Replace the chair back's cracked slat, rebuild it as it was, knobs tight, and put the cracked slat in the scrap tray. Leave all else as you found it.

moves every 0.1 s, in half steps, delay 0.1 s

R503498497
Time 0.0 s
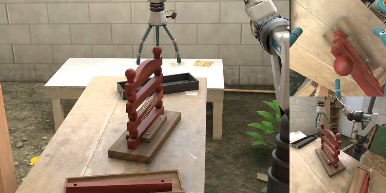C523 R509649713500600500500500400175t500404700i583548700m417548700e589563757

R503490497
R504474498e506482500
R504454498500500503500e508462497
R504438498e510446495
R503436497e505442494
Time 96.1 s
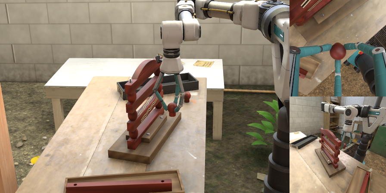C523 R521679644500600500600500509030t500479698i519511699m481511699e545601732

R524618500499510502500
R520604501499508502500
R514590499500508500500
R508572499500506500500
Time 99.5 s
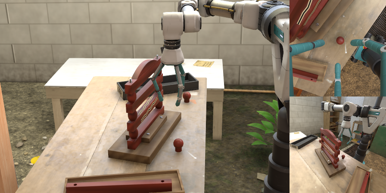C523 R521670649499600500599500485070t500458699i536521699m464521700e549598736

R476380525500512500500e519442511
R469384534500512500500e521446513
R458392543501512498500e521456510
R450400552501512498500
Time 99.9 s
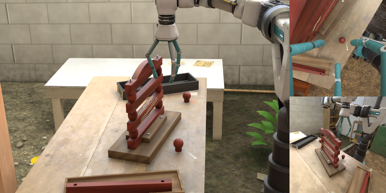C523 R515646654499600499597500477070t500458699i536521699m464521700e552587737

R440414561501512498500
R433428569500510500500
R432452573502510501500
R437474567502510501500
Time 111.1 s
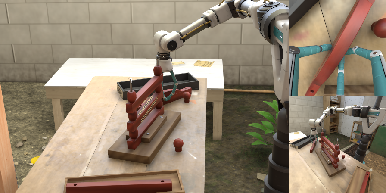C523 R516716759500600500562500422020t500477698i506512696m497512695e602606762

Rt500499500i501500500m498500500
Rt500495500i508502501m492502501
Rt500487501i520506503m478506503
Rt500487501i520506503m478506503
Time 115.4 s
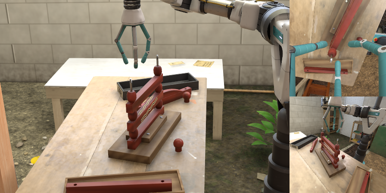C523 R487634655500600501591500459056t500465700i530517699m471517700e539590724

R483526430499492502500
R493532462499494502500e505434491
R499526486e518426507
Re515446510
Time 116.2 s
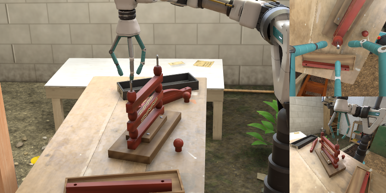C523 R483640640500600500594500465056t500465700i530517699m471517700e534582715

hold
R501516498
R501536498
R503560500
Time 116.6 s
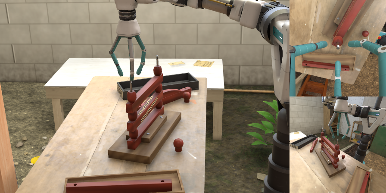C523 R483641641500600500594500465056t500465700i530517699m471517700e534582715

R501572498
R503574497
R503566497
R503554497
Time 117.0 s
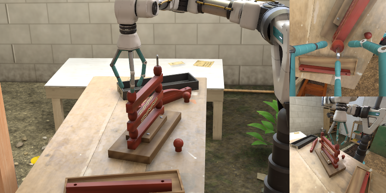C523 R483654641500600500594500465056t500465700i530517699m471517700e534588716

R503540497e502518507
R504524498
hold
hold
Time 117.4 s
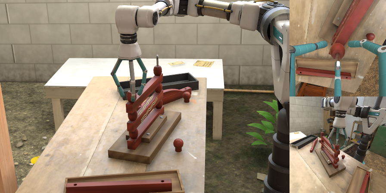C523 R483661641500600500594500465056t500465700i530517699m471517700e534592717

Rt500503500i498499500m503498500
Rt500509500i493496500m508495500
Rt500513500i490494500m511494500
Rt500513500i490494500m511494500
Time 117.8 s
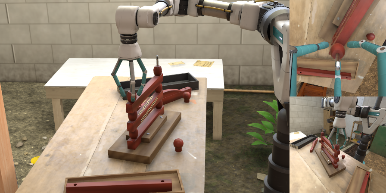C523 R483661641500600500594500465044t500472700i526515699m476514700e534592717

Rt500506500i490494500m505497500
Rt500502499i499499500m502498499
Rt500516494i482490493m520488492
Rt500528489i469482485m535480484
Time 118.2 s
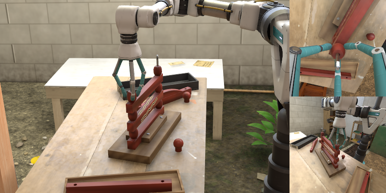C523 R483661641500600500594500465033t500477700i520511700m480511700e534592717

Rt500529489i467481484m536479483
Rm535479483
Rm534478483
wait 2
R503474497
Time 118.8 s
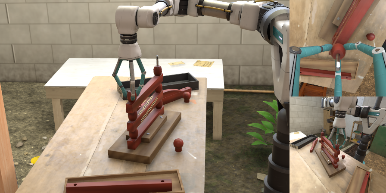C523 R483661641500600500594500465029t500480699i518511699m482511699e534592717

R503446497
R503416497
R503400497
R503394497t500531488i463479482m538475480e503448490
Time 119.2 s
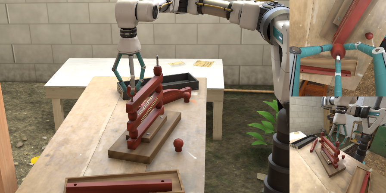C523 R483654641500600500594500465029t500480699i518511699m482511699e534589717

R504394495t500534486i459476478m543472476e506446490
R516404490t500538483i455473474m547470472
R531426482
R557474467t500537484
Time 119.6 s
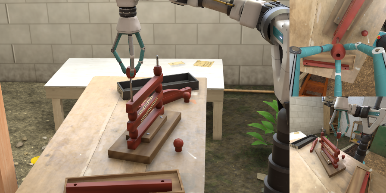C523 R483636640500600500594500465029t500480698i518511699m482511699e535580715

R579524454t500530489i463478481m539474480
R587566451t500525491i468481485m533476483
R581590454m534476483e495534509
R573602457e493542505
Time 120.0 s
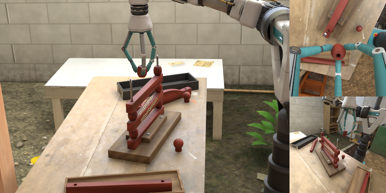C523 R493635635499600500594501465029t500481698i518511699m482512699e535579714

R565610461e490548499
R554618467e490556502
R543624474
R534624482
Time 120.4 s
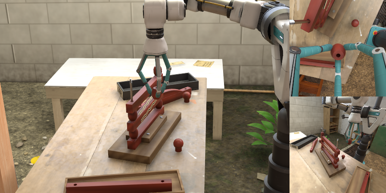C523 R506656627500600501594501465029t500480698i518511699m482511699e533587714

R530626483
R529626485
R527628484
R524628484e498572490
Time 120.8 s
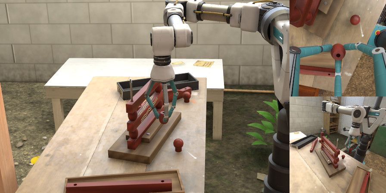C523 R512679624500600500594500465029t500480698i518511699m482511699e531600713

R524624487
R519612490
R515596492
R508578494
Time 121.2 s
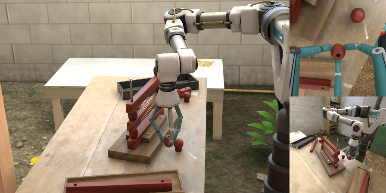C523 R515699622500600500594500465029t500480698i518511699m482511699e530612710

R505562497
R503546497
R501532498t500519494i475485489m527482488
R501516498t500507498i491495497m509494497
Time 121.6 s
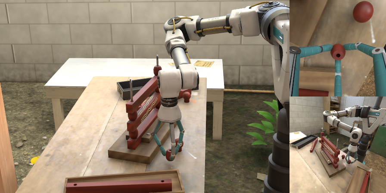C523 R516713621500600500594500465029t500480698i518511699m482511699e531620709

R501506498t500499500i501500500m499500500
Rt500499500i501501500m499501500
Rt500499500i501501500m499501500
Rt500498500i501501500m499501500
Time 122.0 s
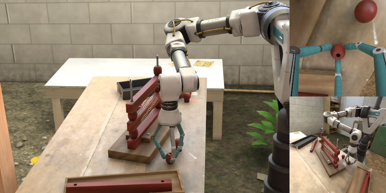C523 R516717621500600500594500465033t500478698i520512699m480512700e531622709

Rt500494500i505502500m494503500
Rt500493501i505502500
hold
Ri502501500m499500500
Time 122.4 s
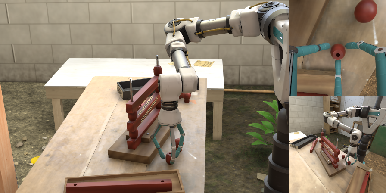C523 R516717621500600500594500465044t500472699i524514699m475515700e531622709

hold
hold
R501474498t500496500i504502500m496502500
R503444500
R501410508
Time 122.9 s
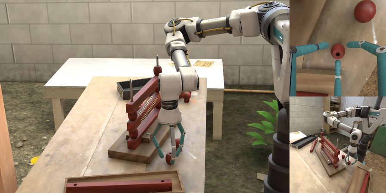C523 R516715621500600500594500465052t500468699i528516699m472516700e531621709

R499388520t500499500e505430534
R497378540
R496378557
R496384573
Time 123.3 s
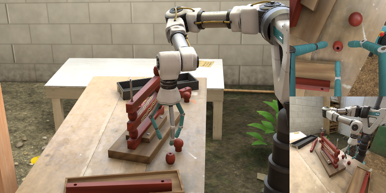C523 R516695626499600500594501465056t500466699i530517699m470517700e532610714

R495390580
R494396587
R493402594
R492408601e573456575
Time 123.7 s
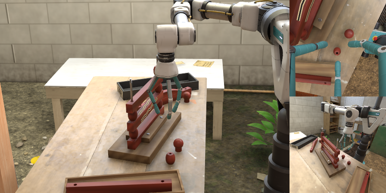C523 R515676641499600500594500465056t500466699i530517699m470517700e540599727

R491414606e580460576
R490418607e581468569
R492420608e580474560
R491420608
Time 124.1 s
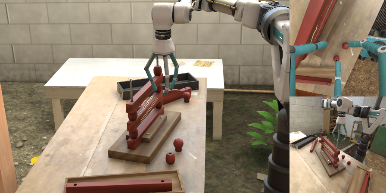C523 R513661660500600499594500465056t500466699i530517699m470517700e554592740

R491420608
R491422608
R490420610
R492422611
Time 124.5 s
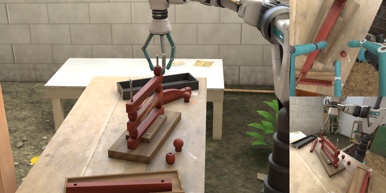C523 R511648680500600499594500465056t500466699i530517699m470517700e567589749

R492428614
R492448611
R491470606
R495500577
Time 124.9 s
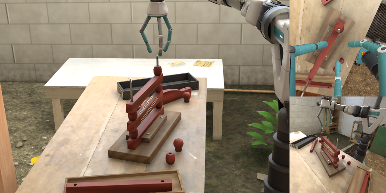C523 R509637700500600499594500465056t500466699i530517699m470517700e578589754

R498522543
R501524514
hold
hold
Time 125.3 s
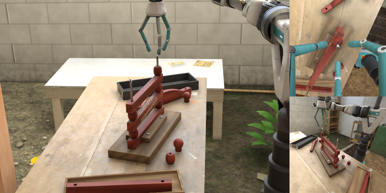C523 R508639709500600500594500465056t500466699i530517699m470517700e582591757

hold
R503516497
R500536497
R501560498
